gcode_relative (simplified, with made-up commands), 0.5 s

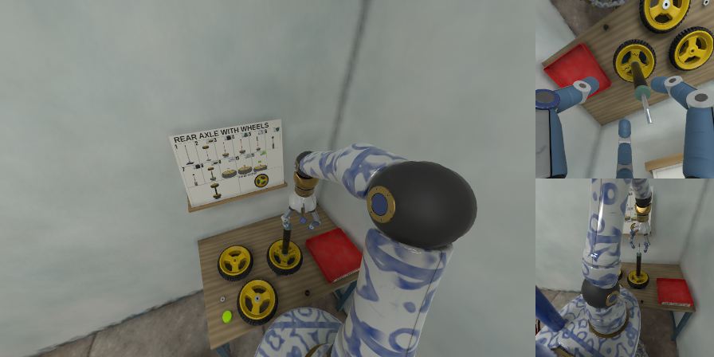R 463 39 1018, 0 -1 -100, 61 79 0, 72, tips 0 -44 146, 38 22 146, -38 22 147. Base. Camera 25 152 1572, 78 0 -63, 0 -100 0

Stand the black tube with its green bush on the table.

G91 G1 X43.4 Y30.3 Z11.7 A-0.1 B0.3 C-0.5 S71.8
